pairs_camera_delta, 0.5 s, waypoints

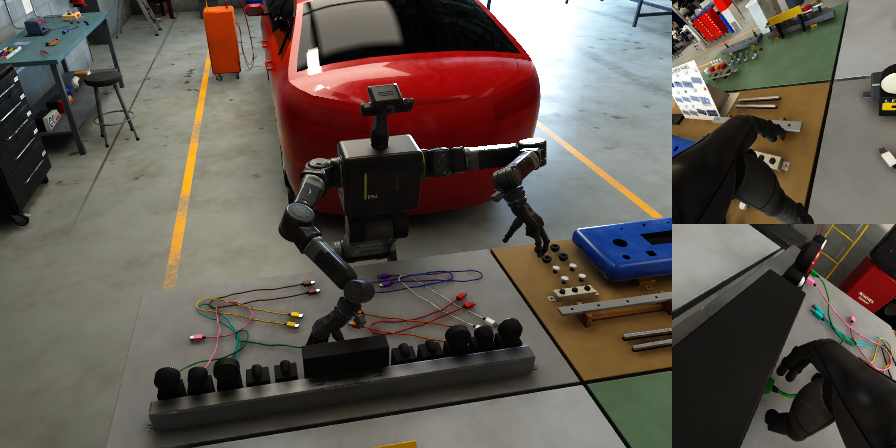R -26 383 1509, 5 90 43, -99 11 -12, 44, tips 15 17 124, 24 76 125, 7 77 125, -9 40 66, -21 39 60. L 595 71 1638, -6 89 46, -75 -34 56, 96, tips 15 12 123, 24 -105 124, 6 -106 125, -10 -40 66, -21 -39 60. Base. Camera 1191, -3 -84 -55

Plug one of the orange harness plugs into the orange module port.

R: position x=+3 y=-83 z=-2 rotation rx=+0.2 ry=+9.7 rz=+6.2 grip=-1 thumb thumb_x=+0 thumb_y=+0 thumb_z=+0 index index_x=+0 index_y=+0 index_z=+0 middle middle_x=+0 middle_y=+0 middle_z=+0 ring ring_x=+0 ring_y=+0 ring_z=+0 little little_x=+1 little_y=+0 little_z=+0 | L: position x=+0 y=+0 z=+0 thumb thumb_x=+0 thumb_y=+0 thumb_z=+0 index index_x=+0 index_y=+0 index_z=+0 ring ring_x=+0 ring_y=+0 ring_z=+0 little little_x=+0 little_y=+0 little_z=+0
